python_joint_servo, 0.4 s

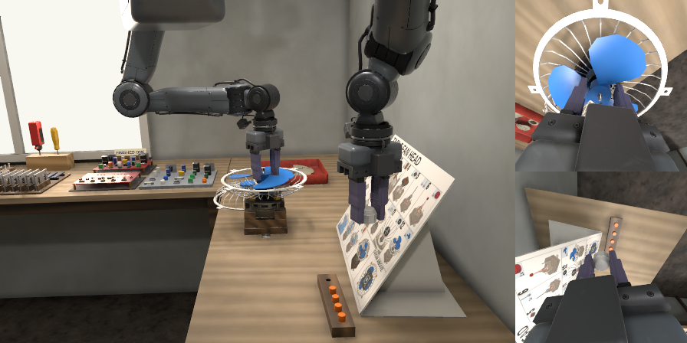R joints 77 76 -123 125 -52 -27 -139, 250 -360 207, -1 0 -100, -100 2 1, 30. L joints -24 7 -19 118 -29 -94 -27, 248 118 161, 0 1 -100, -97 -24 0, 50. Torso joints 595. Base. Camera -157 -940 473, 33 91 -26, 94 -35 -4
right.servo_j([1.339, 1.333, -2.147, 2.182, -0.900, -0.471, -2.423])
right.gripper.move(0.030)
left.servo_j([-0.415, 0.117, -0.338, 2.065, -0.510, -1.648, -0.467])
left.gripper.move(0.050)
torso.move(0.595)
base.move(0.000, 0.000, 0.000)

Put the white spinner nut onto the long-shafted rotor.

right.gripper.move(0.000)
left.servo_j([-0.422, 0.103, -0.329, 2.087, -0.511, -1.671, -0.482])
